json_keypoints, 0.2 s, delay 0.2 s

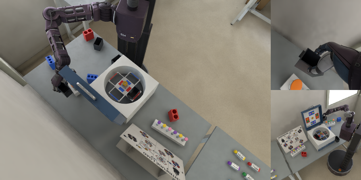R 557 -293 927, 6 11 -99, 91 -42 0, 44, tips 13 9 105, 20 66 105, 5 66 105, -8 35 47, -18 35 43. Base. Camera 860 171 1932, -39 -2 -92, -27 96 10
{"arm": {"points": [550.3, -306.2, 1045.6, 527.9, -279.1, 926.4, 586.0, -306.4, 926.6], "thumb": [12.8, 9.1, 104.8], "index": [20.1, 65.9, 105.1], "middle": [5.0, 66.0, 105.0], "ring": [-8.1, 34.9, 47.3], "little": [-18.3, 35.1, 43.0]}, "base": [0.0, 0.0, 0.000]}

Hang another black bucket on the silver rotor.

{"arm": {"points": [486.2, -266.4, 1115.4, 467.7, -244.5, 996.2, 514.4, -261.1, 996.2], "thumb": [14.7, 37.2, 98.7], "index": [18.9, 51.5, 102.3], "middle": [4.6, 51.6, 101.1], "ring": [-8.1, 35.9, 47.3], "little": [-18.1, 35.2, 43.0]}, "base": [-0.1, -0.2, 0.000]}
